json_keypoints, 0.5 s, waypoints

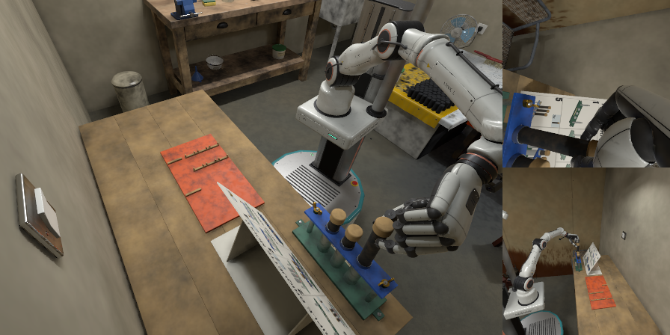R 653 501 270, 41 -59 -70, 82 57 0, 11, tips 22 44 176, 22 89 178, 9 64 89, -14 61 80, -31 60 72. Base. Camera 1067 513 782, -47 -48 -74, -74 68 3
{"arm": {"points": [604.4, 571.0, 354.1, 640.7, 491.9, 270.0, 666.3, 509.8, 270.0], "thumb": [22.4, 44.2, 176.2], "index": [21.9, 89.2, 178.1], "middle": [9.4, 64.5, 89.0], "ring": [-14.2, 61.1, 79.6], "little": [-31.4, 59.5, 72.4]}, "base": [0.0, 0.0, 0.000]}

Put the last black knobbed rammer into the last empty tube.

{"arm": {"points": [597.2, 582.0, 345.0, 640.4, 502.1, 266.0, 656.8, 513.5, 265.9], "thumb": [25.4, 75.3, 165.1], "index": [27.2, 57.6, 166.0], "middle": [9.4, 64.5, 88.9], "ring": [-14.9, 60.7, 80.0], "little": [-30.6, 59.2, 72.5]}, "base": [0.0, 0.1, 0.000]}
